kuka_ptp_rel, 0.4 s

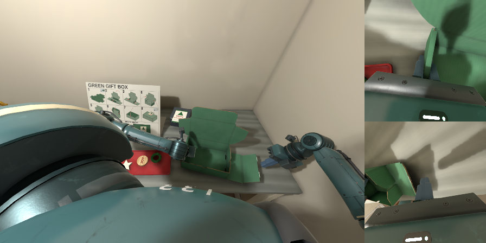R joints 50 20 -51 65 69 -88 11, 523 -110 831, -13 34 -93, 32 -88 -36, 0. L joints 34 54 -77 122 11 -79 96, 392 236 802, 52 17 -84, 34 -94 2, 9. Torso joints 436. Base. Head 36 45. Camera 95 47 1366, 57 41 -71, 59 -81 0

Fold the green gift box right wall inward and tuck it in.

R: PTP_REL {A1 -2.90, A2 -4.33, A3 3.43, A4 -6.53, A5 5.64, A6 2.97, A7 -6.36}
L: GRIP(7.6)
